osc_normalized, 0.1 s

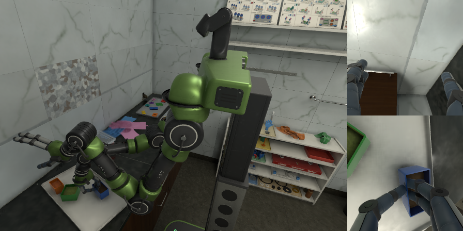R 541 185 50, -13 -31 -94, -37 -86 34, 0, tips 0 -6 144, 12 7 146, -12 7 146. L 615 361 399, 96 26 -14, -11 -14 -98, 126, tips 0 75 145, 12 -74 147, -12 -74 147. Base. Camera -29 710 866, 26 -85 -46, -95 -32 6

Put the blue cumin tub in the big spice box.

[-0.001, -0.002, 0.091, 0.000, 0.000, 0.000, 1.00, 0.000, 0.000, 0.000, 0.000, 0.000, 0.000, 0.000, 0.000, 0.000, 0.000, 0.000, 0.000, 0.000, 0.000, 0.000, -1.00, 0.000, 0.000, 0.000, 0.000, 0.000, 0.000, 0.000, 0.000, 0.000, 0.000, 0.000, 0.000]
